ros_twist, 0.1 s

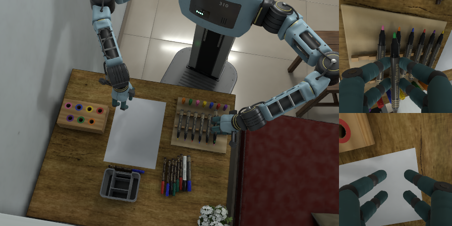R 542 -181 66, 0 0 -100, -100 -9 0, 24, tips 19 -20 131, 19 20 131, -19 20 131, -19 -20 131. L 483 202 74, 3 -44 -90, 38 -82 42, 6, tips 19 10 129, 19 -12 131, -19 -12 130, -19 11 130. Base. Camera 957 171 1235, -36 -13 -93, -44 90 4

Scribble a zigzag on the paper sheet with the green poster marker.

right_twist: {linear: {x: 0.005, y: -0.016, z: -0.094}, angular: {x: 0.00, y: 0.00, z: 0.00}}
right_gripper: {position: 0.025}
right_thumb: {thumb_x: 0.000, thumb_y: 0.000, thumb_z: 0.000}
right_index: {index_x: 0.000, index_y: 0.000, index_z: 0.000}
right_middle: {middle_x: 0.000, middle_y: 0.000, middle_z: 0.000}
right_ring: {ring_x: 0.000, ring_y: 0.000, ring_z: 0.000}
left_twist: {linear: {x: 0.033, y: -0.144, z: 0.016}, angular: {x: -0.34, y: 0.43, z: 0.25}}
left_gripper: {position: 0.000}
left_thumb: {thumb_x: 0.000, thumb_y: 0.000, thumb_z: 0.000}
left_index: {index_x: 0.000, index_y: 0.000, index_z: 0.000}
left_middle: {middle_x: 0.000, middle_y: 0.000, middle_z: 0.000}
left_ring: {ring_x: 0.000, ring_y: 0.000, ring_z: 0.000}
cmd_vel: {linear: {x: 0.000, y: 0.000}, angular: {z: 0.00}}
